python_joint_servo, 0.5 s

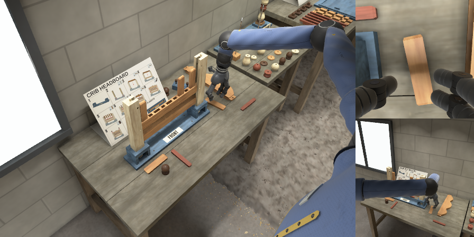R joints 84 62 -106 74 -65 5 -154, 780 -659 776, 4 6 -100, -22 -97 -6, 45, tips 0 -34 176, 15 33 178, -15 33 178. Torso joints 729. Base. Camera 198 408 1889, 42 -53 -74, -78 -63 1
arm.servo_j([1.463, 1.081, -1.846, 1.298, -1.143, 0.086, -2.685])
arm.gripper.move(0.045)
arm.move_thumb(0.000, -0.034, 0.176)
arm.move_index(0.015, 0.033, 0.178)
arm.move_middle(-0.015, 0.033, 0.178)
torso.move(0.729)
base.move(0.000, 0.000, 0.000)

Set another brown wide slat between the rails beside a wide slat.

arm.servo_j([1.496, 1.114, -1.897, 1.387, -1.179, 0.017, -2.894])
